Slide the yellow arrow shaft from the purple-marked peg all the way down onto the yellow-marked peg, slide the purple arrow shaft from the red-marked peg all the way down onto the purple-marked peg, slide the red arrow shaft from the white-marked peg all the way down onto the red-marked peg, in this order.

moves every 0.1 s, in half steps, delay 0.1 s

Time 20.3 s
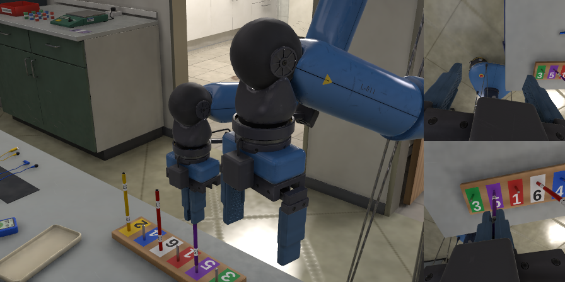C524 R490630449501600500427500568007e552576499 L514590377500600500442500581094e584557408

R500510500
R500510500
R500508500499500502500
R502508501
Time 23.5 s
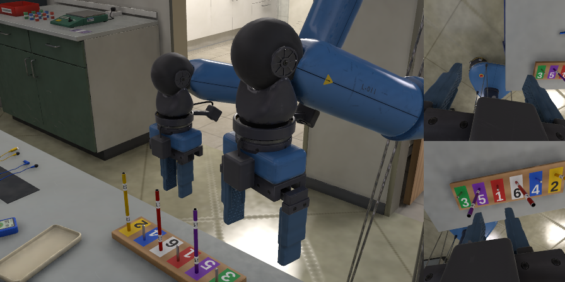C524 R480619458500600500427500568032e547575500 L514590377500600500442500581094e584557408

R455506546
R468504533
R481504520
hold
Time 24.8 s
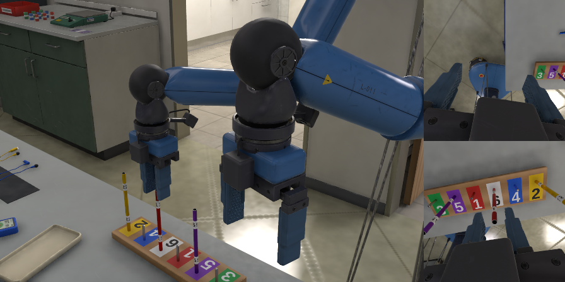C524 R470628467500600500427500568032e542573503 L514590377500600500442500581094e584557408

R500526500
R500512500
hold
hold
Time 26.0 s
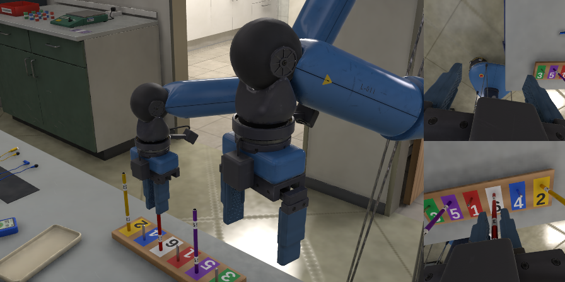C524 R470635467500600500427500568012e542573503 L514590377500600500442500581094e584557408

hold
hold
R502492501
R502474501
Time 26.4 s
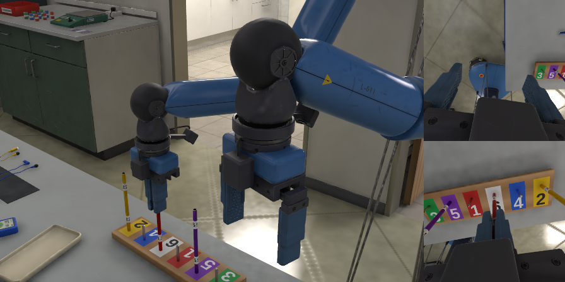C524 R470635467500600500427500568007e542573503 L514590377500600500442500581094e584557408

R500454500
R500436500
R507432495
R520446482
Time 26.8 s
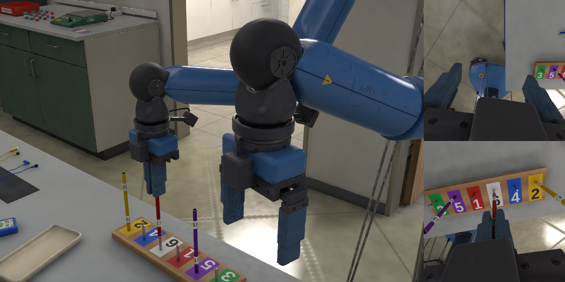C524 R470624467500600500427500568007e542573503 L514590377500600500442500581094e584557408

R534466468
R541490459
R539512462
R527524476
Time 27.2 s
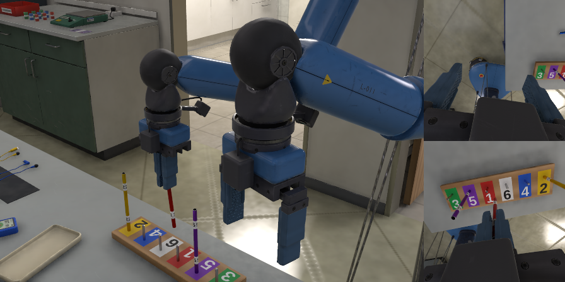C524 R478618460500600500427500568007e545574501 L514590377500600500442500581094e584557408

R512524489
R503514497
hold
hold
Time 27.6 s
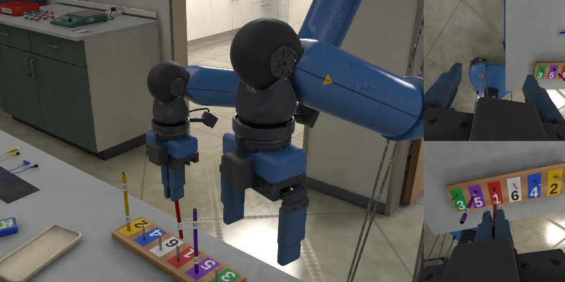C524 R480623458500600500427500568007e547575500 L514590377500600500442500581094e584557408

hold
R501500498496500505500
R500502497494500508500
R498504499491500508500
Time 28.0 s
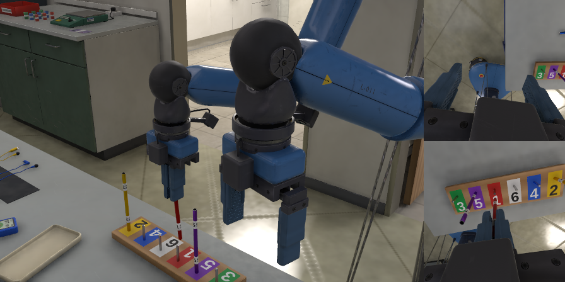C524 R480623457498600498427500568007e548575501 L514590377500600500442500581094e584557408

R497502500491500508500
R499502502495500506500
hold
hold
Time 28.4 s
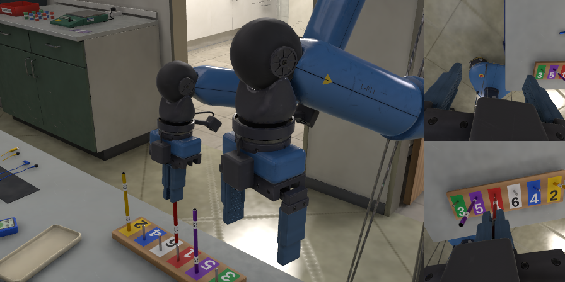C524 R480623457493599493427500568007e551577503 L514590378500600500442500581094e584557408

R501500498
R501502498
R503506500
R502508501
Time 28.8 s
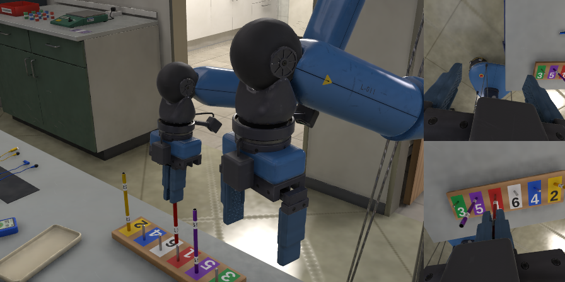C524 R480624457493600493427499568007e551577503 L514590377500600500442500581094e584557408

R500510500
R500510500
R500510500
R500510500
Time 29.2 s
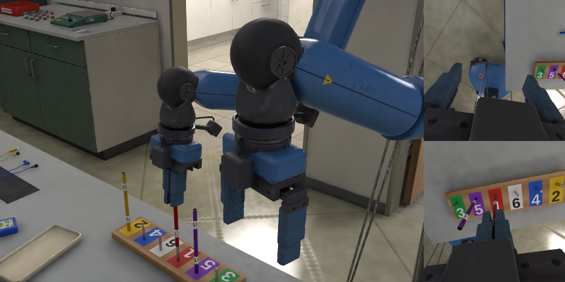C524 R480626457493600493427499568007e551577503 L514590378500600500442500581094e584557408

R500510500
R500510500
R500510500
R500508500
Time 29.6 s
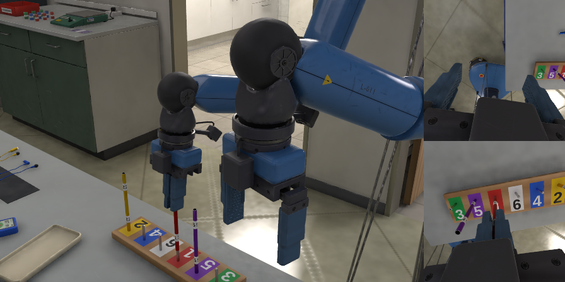C524 R480629457493600493427499568007e551577503 L514590377500600500442500581094e584557408

R502510501
R502510501
R500510500
R500508500
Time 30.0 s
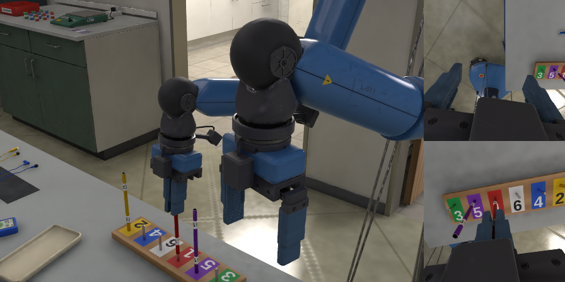C524 R480631457493600493427500568007e552578504 L514590377500600500442500581094e584557408

R501508498
R501510498
R500510500
R500510500
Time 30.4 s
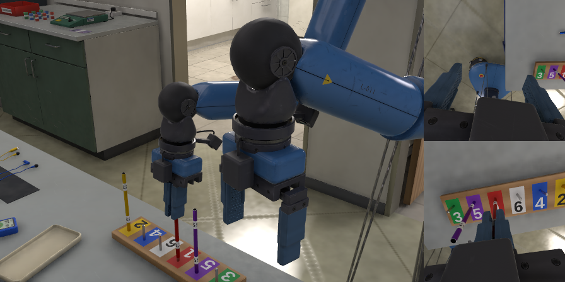C524 R480633457493600493427499568007e552578503 L514590378500600500442500581094e584557408

R500510500
R500510500
R500508500
hold
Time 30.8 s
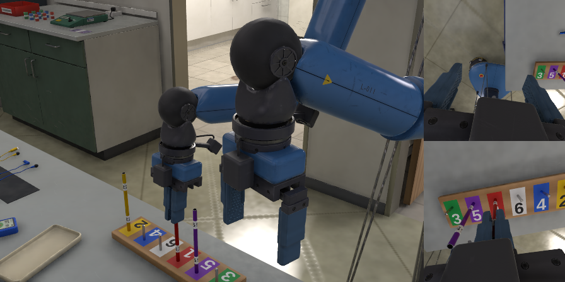C524 R480635457493600493427499568007e552578503 L514590377500600500442500581094e584557408

hold
R500500500
hold
hold
hold
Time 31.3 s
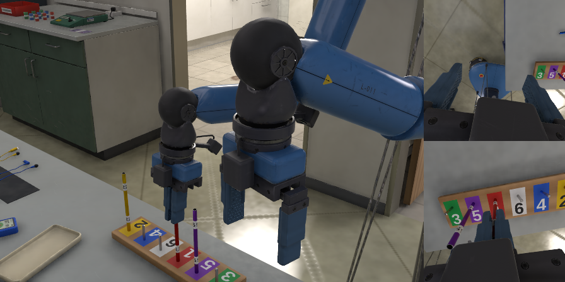C524 R480635457493600493427499568007e552578503 L514590377500600500442500581094e584557408

hold
hold
hold
hold
R500500500500500500535
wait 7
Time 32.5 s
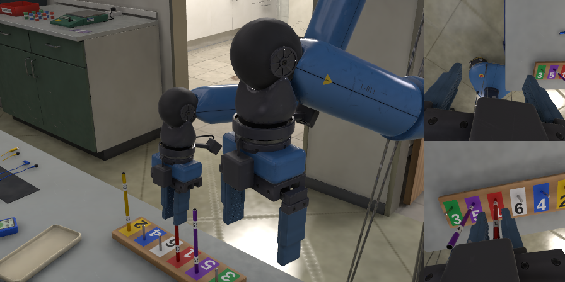C524 R480635457493600493427499568030e552578503 L514590377500600500442500581094e584557408

hold
hold
R503496503
R509488508501500498500
